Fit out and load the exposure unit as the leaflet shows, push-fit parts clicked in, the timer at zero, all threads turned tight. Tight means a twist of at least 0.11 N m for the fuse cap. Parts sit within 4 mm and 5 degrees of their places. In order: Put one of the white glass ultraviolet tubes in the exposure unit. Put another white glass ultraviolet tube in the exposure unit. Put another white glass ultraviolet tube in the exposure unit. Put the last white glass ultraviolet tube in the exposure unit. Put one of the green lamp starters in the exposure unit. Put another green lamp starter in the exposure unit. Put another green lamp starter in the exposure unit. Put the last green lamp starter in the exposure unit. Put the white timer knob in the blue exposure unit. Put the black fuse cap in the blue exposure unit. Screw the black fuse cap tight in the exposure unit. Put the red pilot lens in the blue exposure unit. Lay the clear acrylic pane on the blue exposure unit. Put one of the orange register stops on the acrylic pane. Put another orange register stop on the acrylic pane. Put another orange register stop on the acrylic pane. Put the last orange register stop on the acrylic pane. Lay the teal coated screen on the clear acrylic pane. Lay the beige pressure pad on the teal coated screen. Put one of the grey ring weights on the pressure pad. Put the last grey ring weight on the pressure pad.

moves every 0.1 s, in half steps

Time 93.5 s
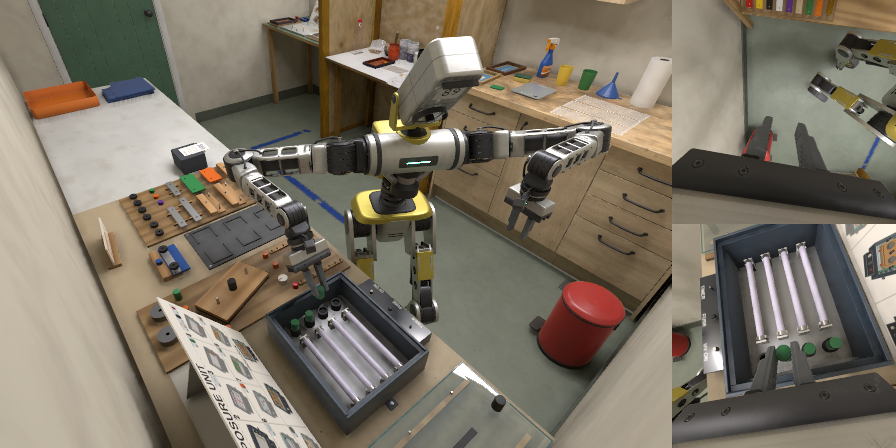C539 R493697416535582455421500439019e430649498 L628675454500600500448500585033e683625500

R508562500
R500542500
R498520500
hold
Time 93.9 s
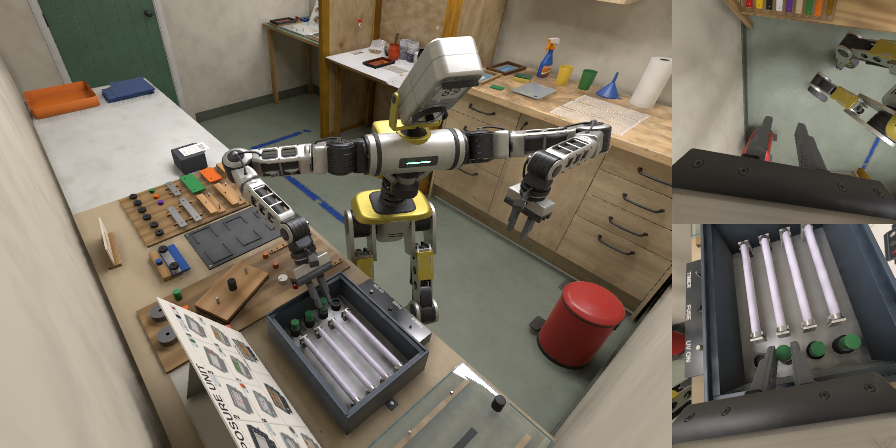C539 R494707416536582455421500438019e430648496 L628675454500600500448500586033e683625500

hold
R500500500
hold
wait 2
R498508500
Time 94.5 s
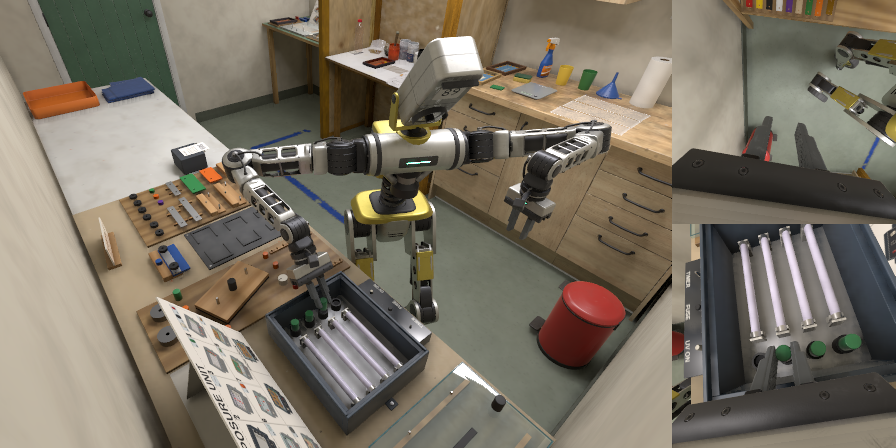C539 R494707416536582455421500438019e430648496 L628675454500600500448500585033e683625500

R498514502
R500514502
R500512500
R500512500
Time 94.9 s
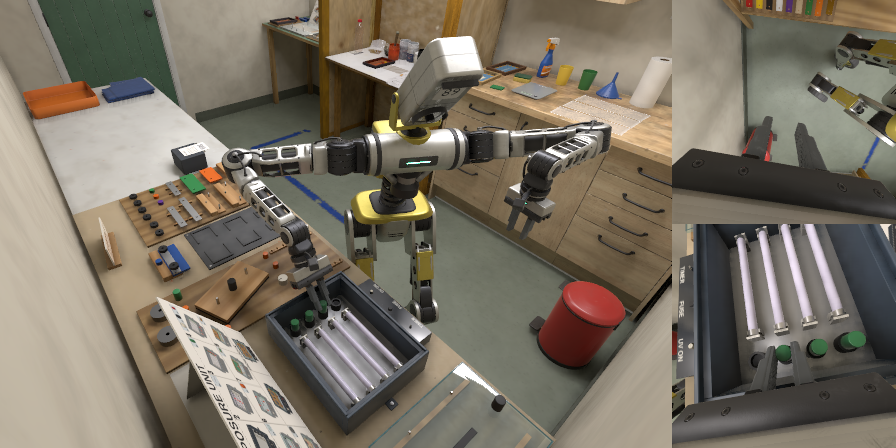C539 R494710416536582455421500438019e431648495 L628675454500600500448500585033e683625500

R500512500
hold
hold
hold
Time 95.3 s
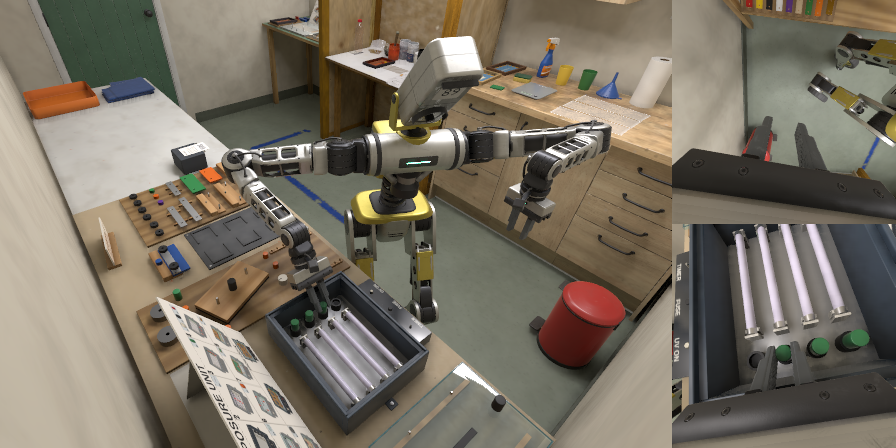C539 R494712416536582455421500438019e431648495 L628675454500600500448500585033e683625500

R500508498
R502514496
R502520496
R504526494500500500500
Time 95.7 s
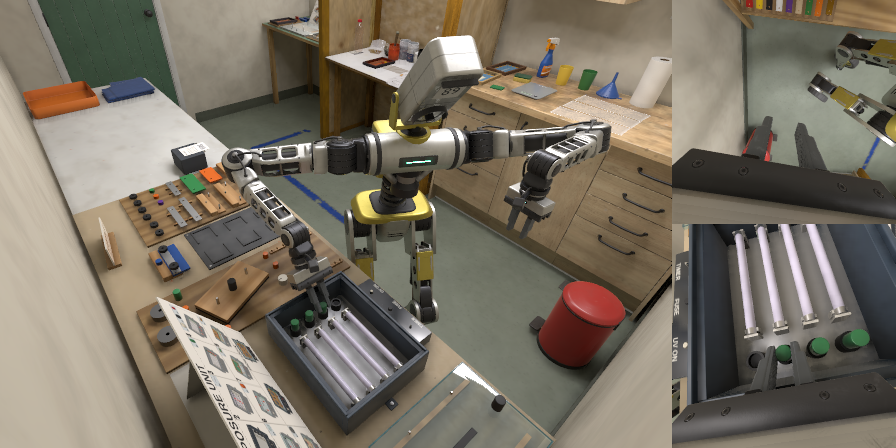C539 R494712416535582455421500438019e431647494 L628675454500600500448500586033e683625500

R504526494
hold
hold
R502512498
R500498500
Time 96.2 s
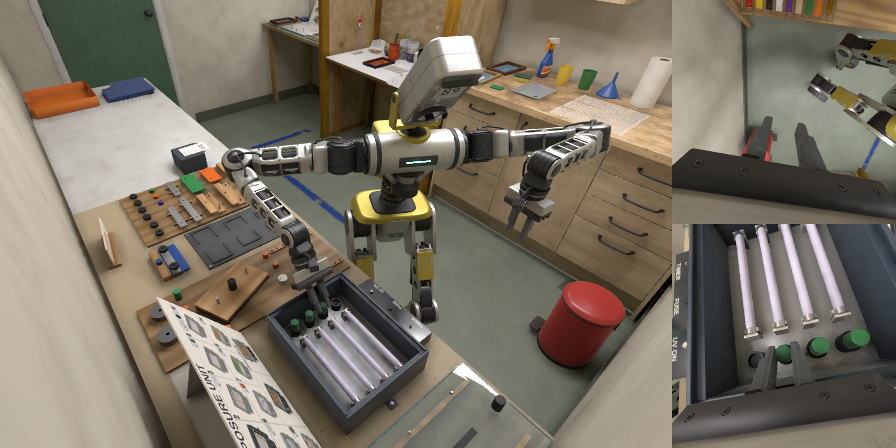C539 R494712416536581454421499438019e431647495 L628675454500600500448500586033e683625500

R500496500
hold
hold
hold
hold
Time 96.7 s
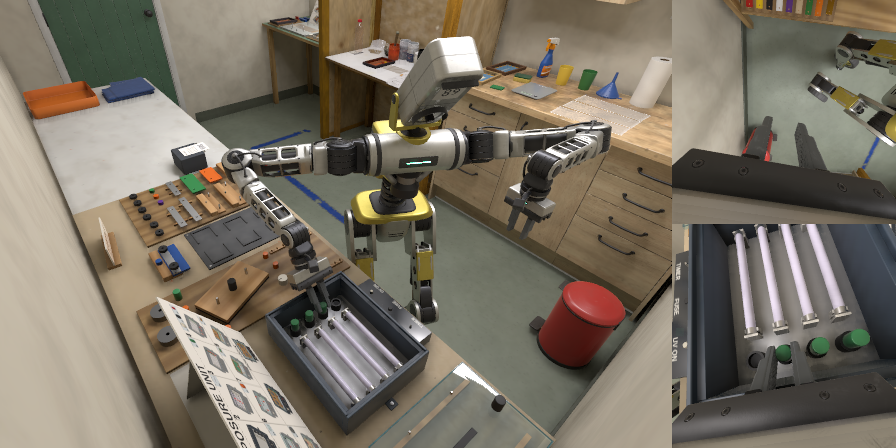C539 R494712416536582455421500438019e431648495 L628675454500600500448500585033e683625500

R500496500500500500511
hold
hold
hold
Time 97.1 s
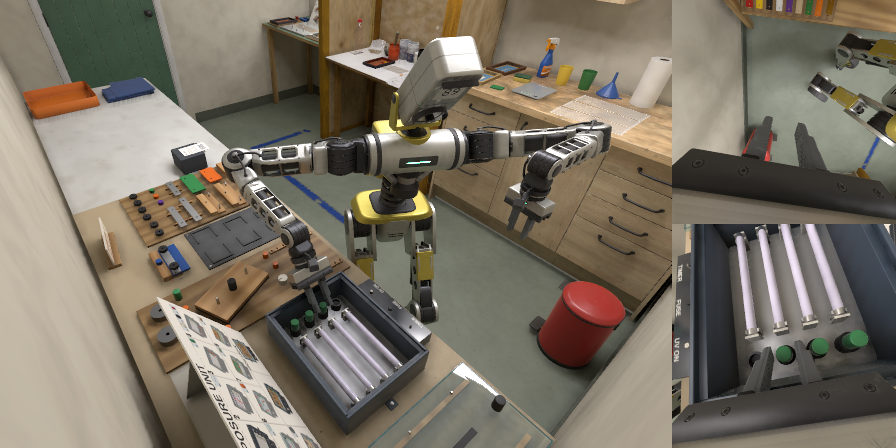C539 R494711416536581454421500438030e431647495 L628675454500600500448500586033e683625500

R498494504
R494478508
R487460513
R481446515502500500500
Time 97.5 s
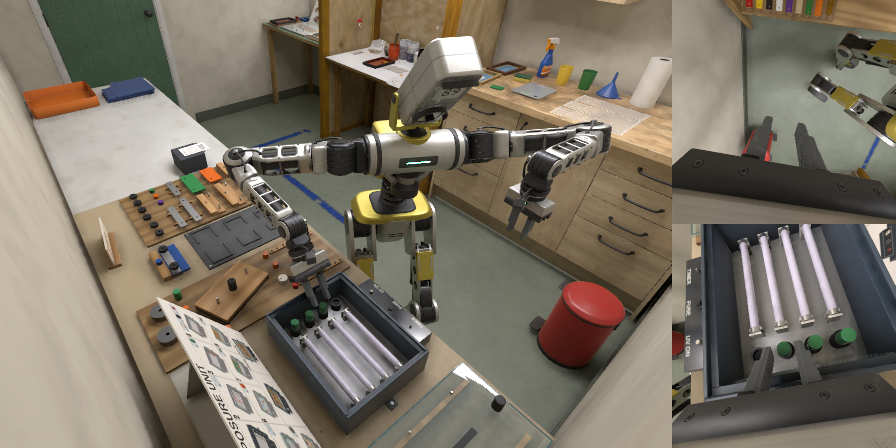C539 R492705418535582455421500438030e430648500 L628675454500600500448500586033e683625500

R469446516504502502500
R453456515506506502500
R435468514508510504505
R421478513512514507500
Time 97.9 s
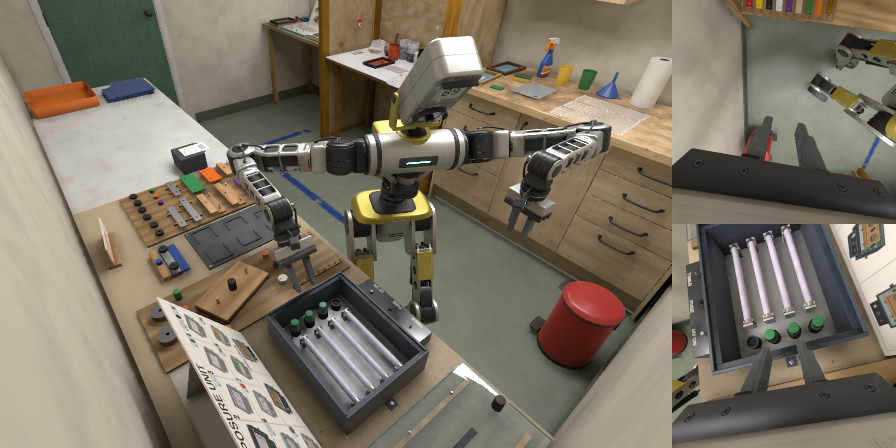C539 R480696422531585457418501443035e431650509 L628675454500600500448500586033e683625500

R409486512516518507500
R395492512518520507500
R389496511517522509500
R387500511519524509500e502502504
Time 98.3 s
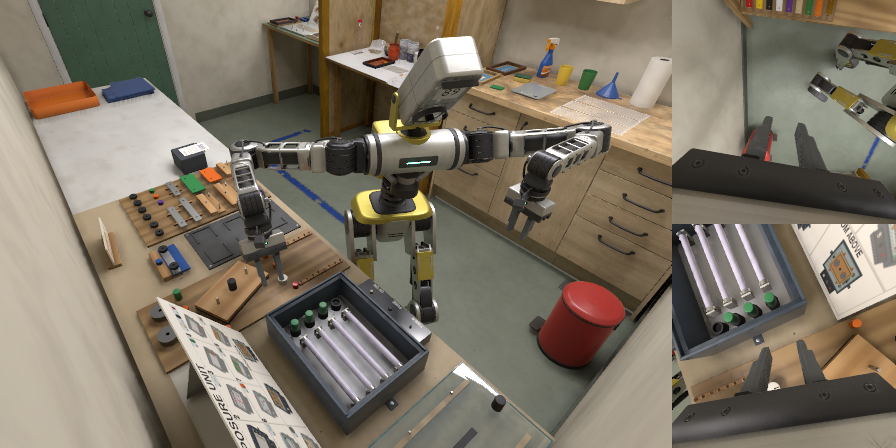C539 R460694424521591463411502455035e431650514 L628675454500600500448500585033e683625500

R387502509519524509500e500504496
R387504509519524509500
R387504511519522509500
R387502511519522509500
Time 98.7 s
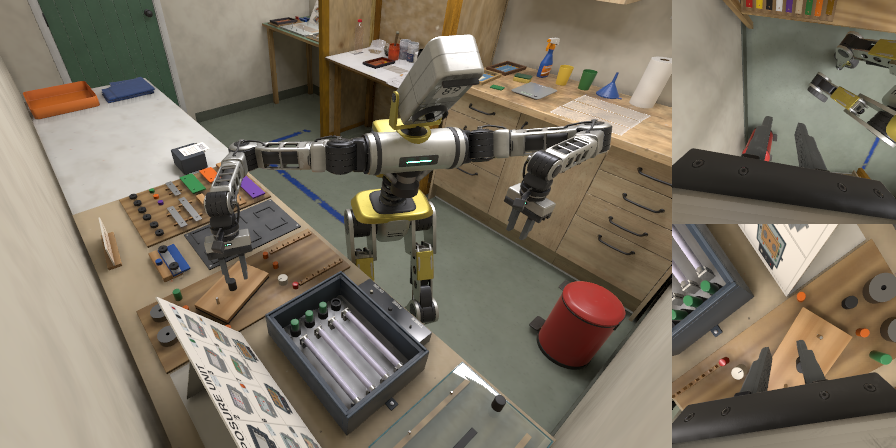C539 R432695427509597476404502473035e431649513 L628675454500600500448500586033e684625500

R387504511519524509500e496494472
R389504509520524507500
R389504509520524505500
R389508511520524505500
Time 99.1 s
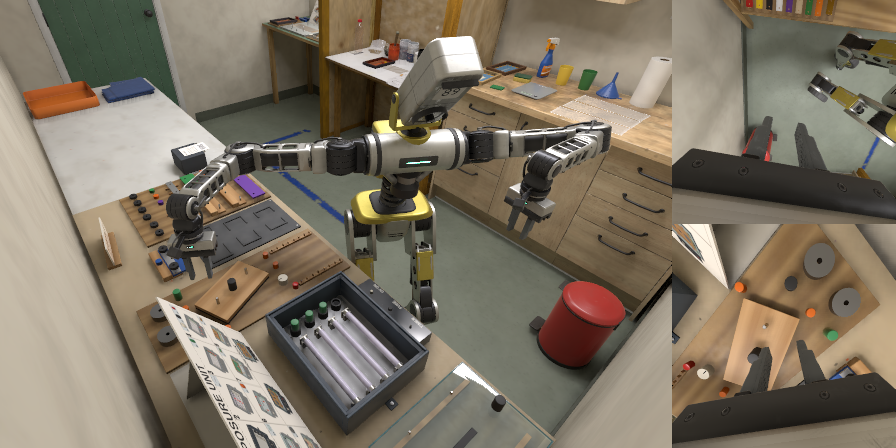C539 R408695430503599490400502492035e430647505 L628675454500600500448500585033e683625500

R395516510520520505500
R407526508516518503500
R430534506510512503500
R458538501506506504500
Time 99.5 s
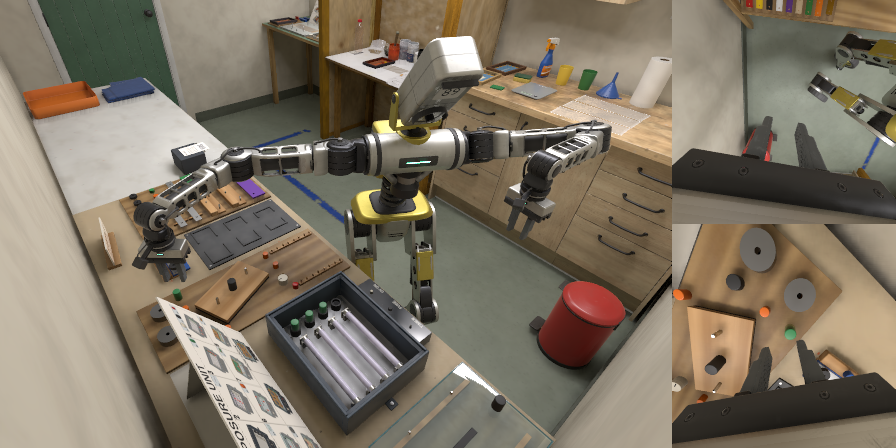C539 R390701432501600500400501503035e431644492 L628675454500600500448500586033e683625500

R482528499
R494514500
hold
hold
hold
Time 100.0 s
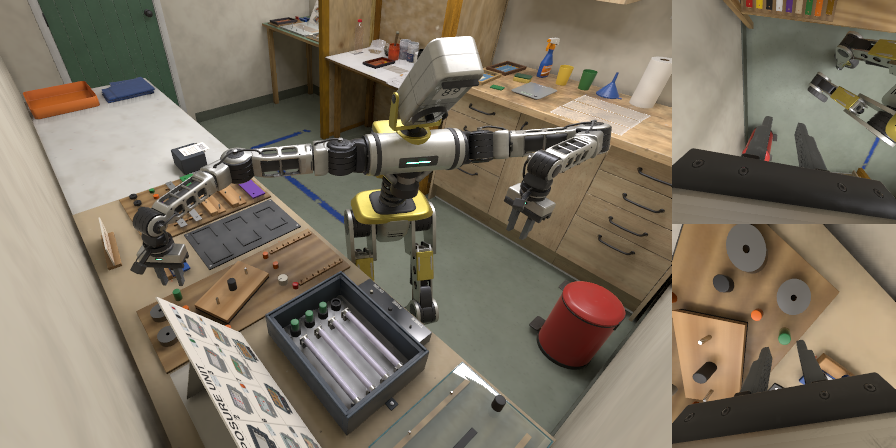C539 R389704432500600500400500503035e431644490 L628675454500600500448500585033e683625500

hold
R500510498
R498522498
R498536498
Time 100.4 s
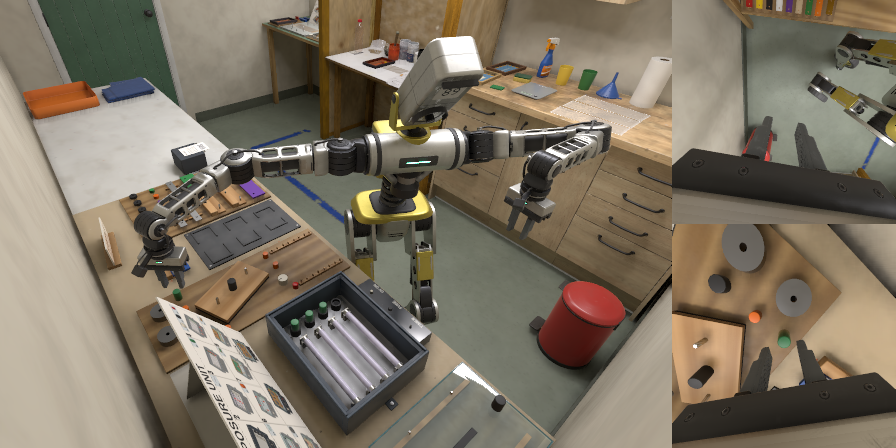C539 R389707431500600500400500503035e431644489 L628675454500600500448500586033e683625500

R498544498
R500542500
R500536500498500500490
R500522500
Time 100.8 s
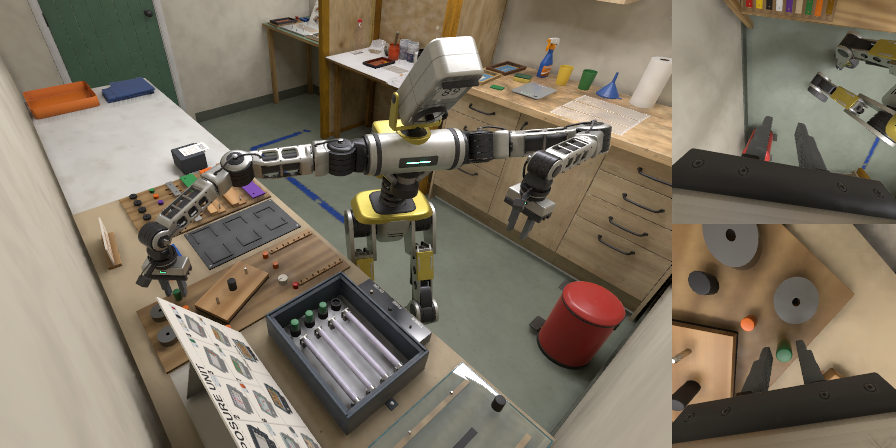C539 R389716431500600500400500503025e432645487 L628675454500600500448500586033e683625500

R500510500
hold
hold
R500500500500498500496
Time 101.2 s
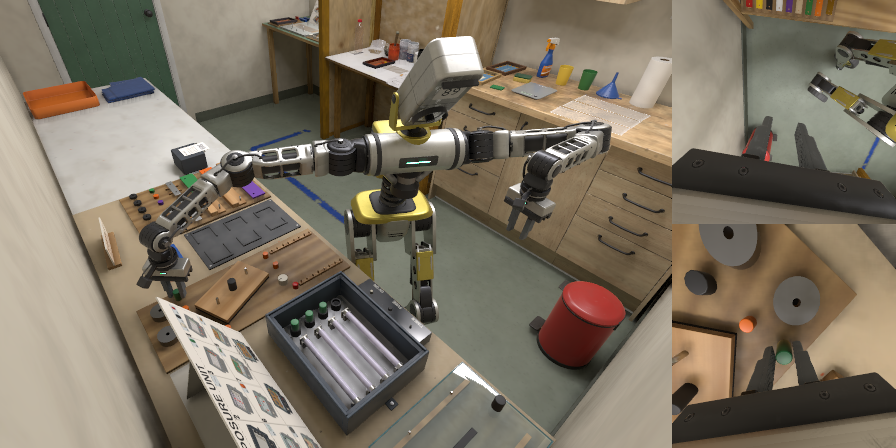C539 R389717431500600500400500503021e432645487 L628675454500600500448500586033e683625500

hold
hold
R500498500500500500479
hold
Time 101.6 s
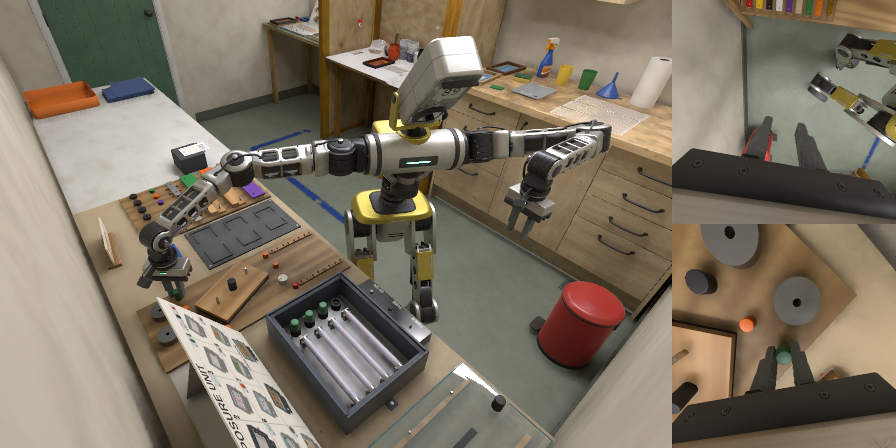C539 R389717431500600500400500502020e432645487 L628675454500600500448500585033e683625500

R500500500
hold
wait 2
R502484500
R506466498
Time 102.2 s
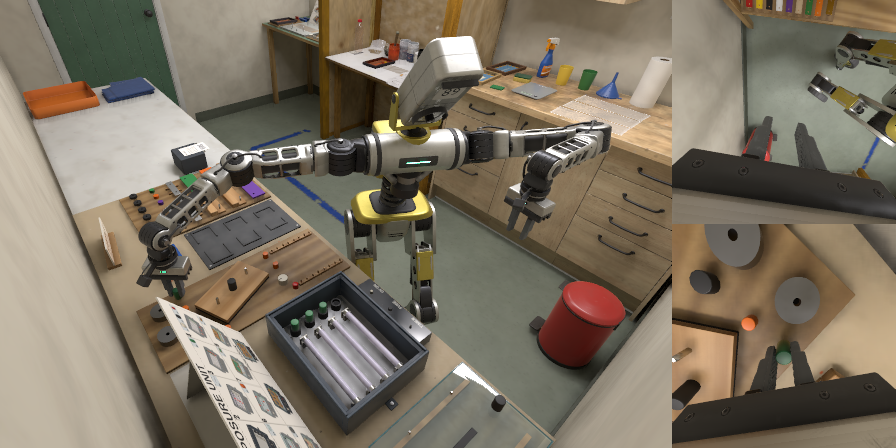C539 R389714431500600499400500502019e432645488 L628675454500600500448500586033e683625500

R512450499
R518442499
R534446498
R550458499e498506530
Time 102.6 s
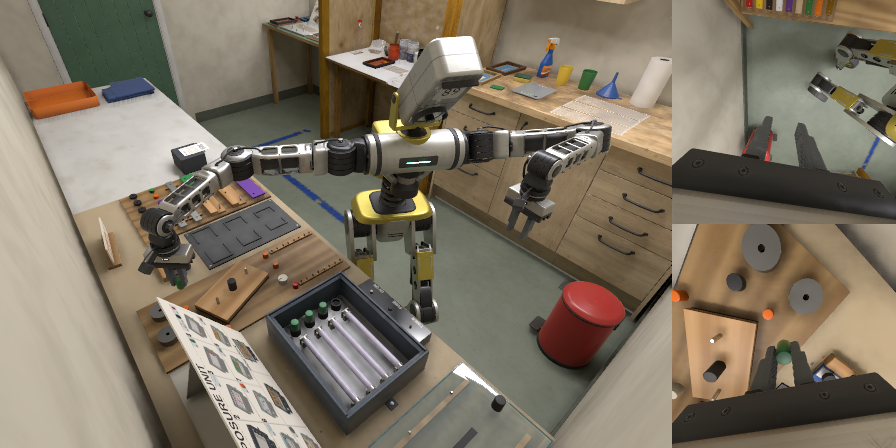C539 R395703431499600499400499502019e431644493 L628675454500600500448500585033e683625500

R568470496e500510530
R582478495e498508528
R595484494
R603490494
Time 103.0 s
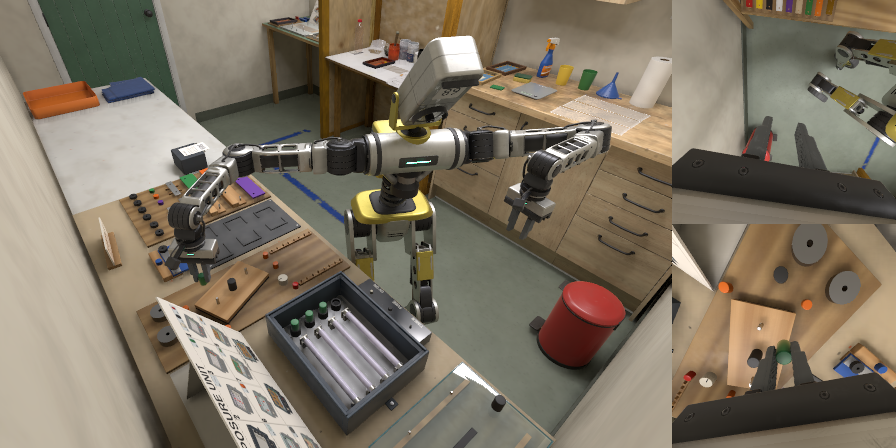C539 R414698429499600499400499502019e430646500 L628675454500600500448500586033e683625500

R607492495
R607494495
R607496495
R607496493
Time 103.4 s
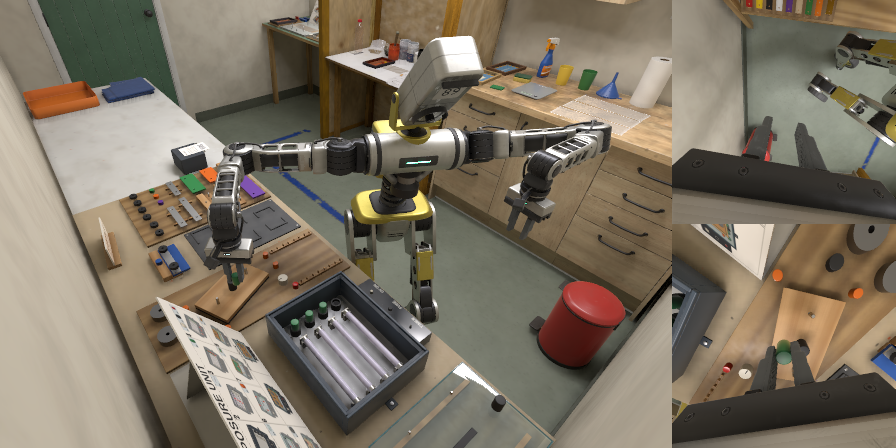C539 R434697428499600499400499502019e430645501 L628675454500600500448500586033e683625500

R607496493e504502474
R607496495
R605494494
R605494494
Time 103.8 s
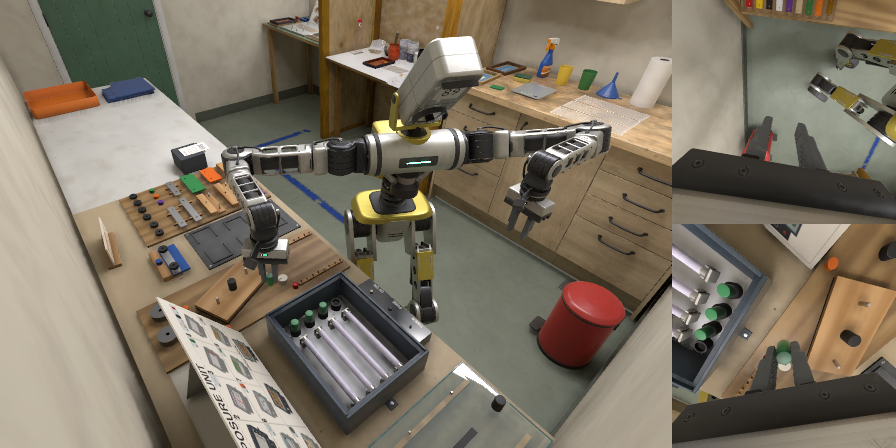C539 R460695427499600499400499502019e431645494 L628675454500600500448500585033e683625500

R607494493
R607494493
R605496494
R603500494
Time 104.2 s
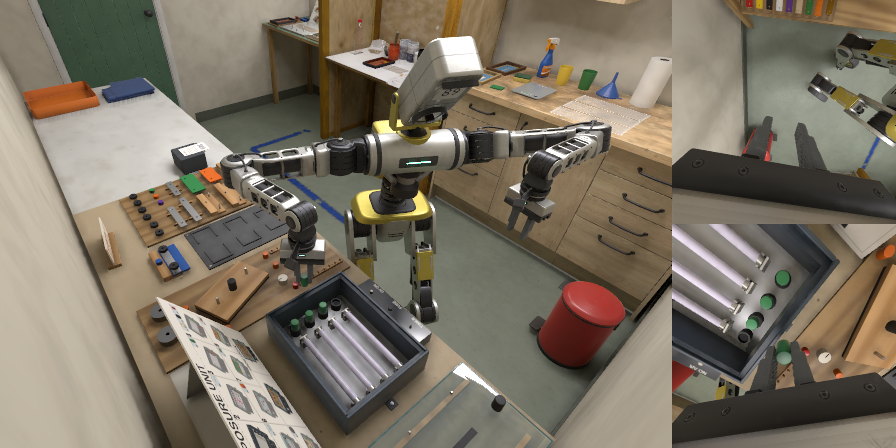C539 R481694426499600500400499502019e433643480 L628675454500600500448500585033e683625500

R599508494e531488426
R590520496e534488428
R566542496
R540560496
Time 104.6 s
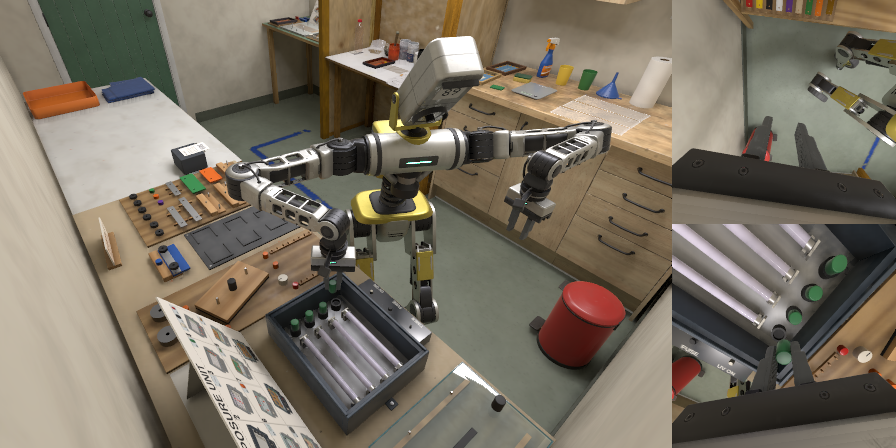C539 R500699425499600500400499502019e440641465 L628675454500600500448500586033e683625500

R518556499
R506540498
R502522500
R500508500
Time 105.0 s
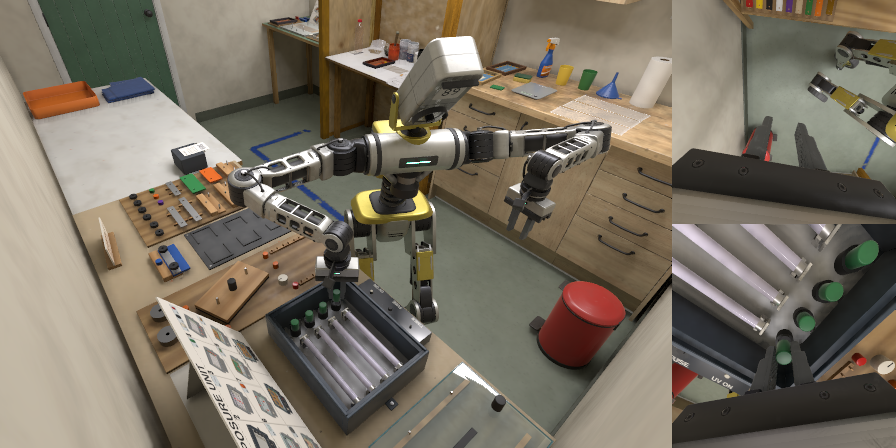C539 R503709424500600500400500502019e442643462 L628675454500600500448500586033e683625500

hold
hold
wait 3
R498506500
R498512500
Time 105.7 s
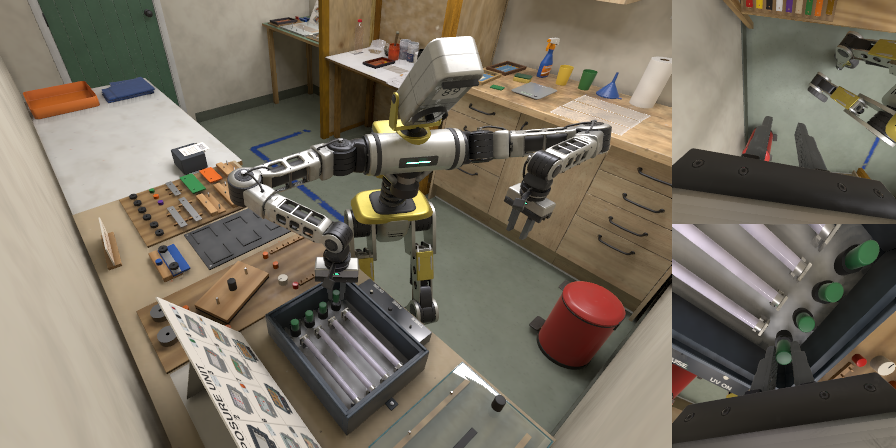C539 R502710424500600499400500502019e442644462 L628675454500600500448500585033e683625500

R500514500
R500512500
R500512500
R500512500
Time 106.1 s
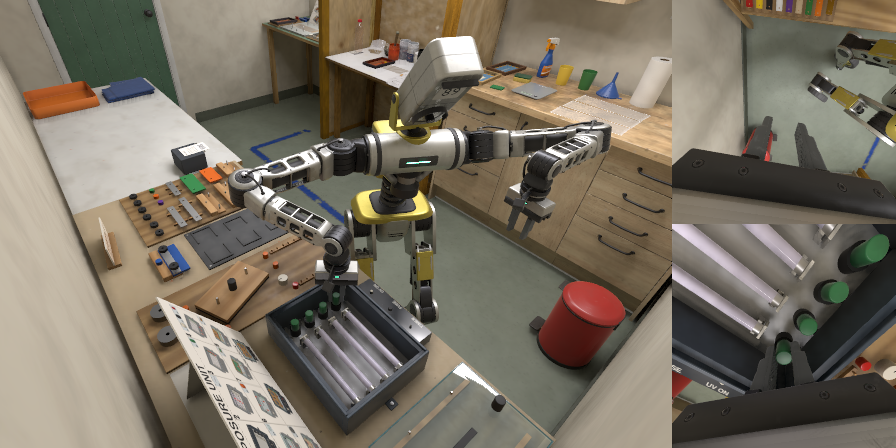C539 R502712424500600500400500502019e442644462 L628675454500600500448500585033e683625500

hold
hold
hold
R500506500500502500500
R500514500
